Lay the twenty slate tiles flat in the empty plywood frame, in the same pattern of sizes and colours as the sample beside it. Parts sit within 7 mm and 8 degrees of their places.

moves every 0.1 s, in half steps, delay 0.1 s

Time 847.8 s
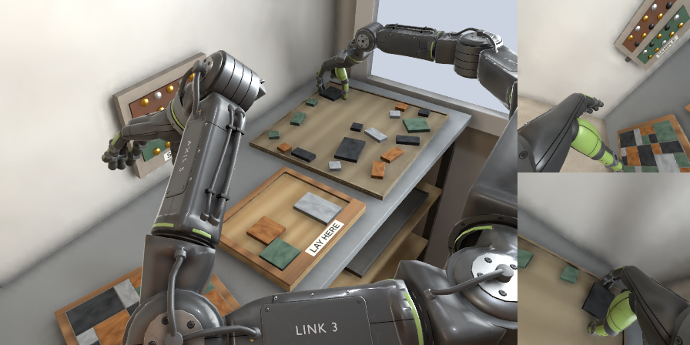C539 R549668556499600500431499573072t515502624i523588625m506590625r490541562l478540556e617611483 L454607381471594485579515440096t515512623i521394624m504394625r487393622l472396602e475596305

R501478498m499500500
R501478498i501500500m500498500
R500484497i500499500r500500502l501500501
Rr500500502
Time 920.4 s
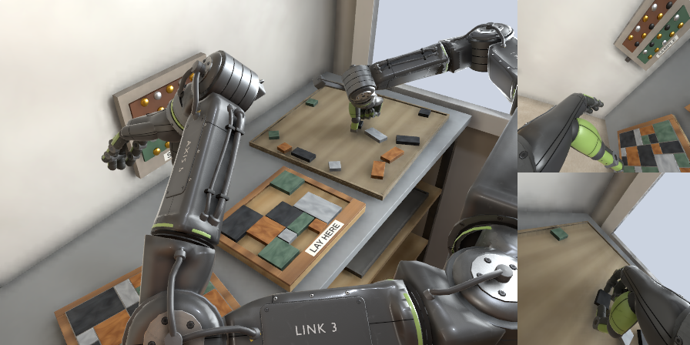C539 R559668507500600504541496591013t517526607i517565608m506544569r490540561l479540555e623606484 L454607381471594485579515440096t515512623i521394624m504394625r487393622l472396602e475596305

R474460453497480500500m500500497r500500497l500500498e489482501
R459470433497474500500e473484501
R449484417497472500500m500500497r500501497l500500498e462492500
R445492409496470502500e452498499
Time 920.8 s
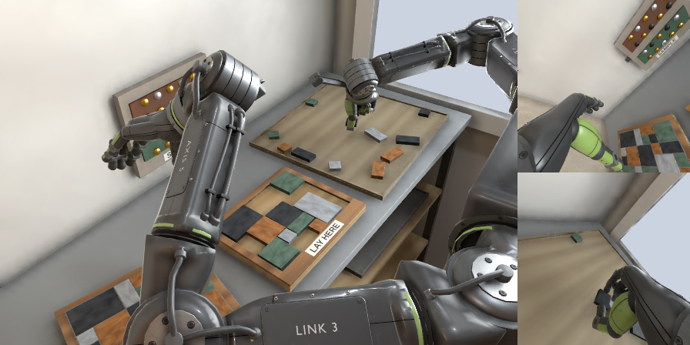C539 R551661494500600502524498597013t518526607i517566608m507544566r491540558l479540553e619604484 L454607381471594485579515440096t515512623i521394624m504394625r487393622l472396602e475596305

R445496406496470502500
R446498407494470501500m500501498r499501499l500501499
R443498408494468501500
R443500408496468499500e430498487
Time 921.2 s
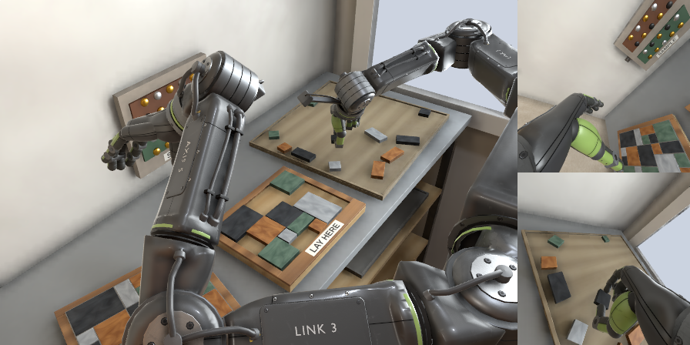C539 R538661474499600499501501600014t518526607i517566608m507544563r490541557l479540551e606604483 L454607381471594485579515440096t515512623i521394624m504394625r487393622l472396602e475596305

R443498408497470500500r500502499l500501499
R443498408496470502500
R446498407494468501500
R445498409496468499500e429496470
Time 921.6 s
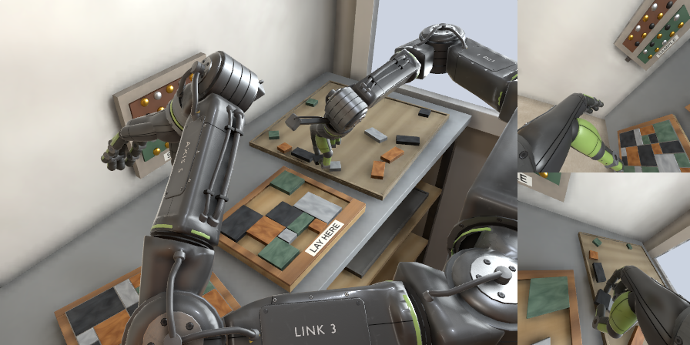C539 R525661454500600496478504597014t518526607i517566608m507545563r490543556l478541551e591605478 L454607381471594485579515440096t515512623i521394624m504394625r487393622l472396602e475596305

R444498411496470499500
R443498408496470499500
R446498407496470499500
R447498410497470500500e436498456
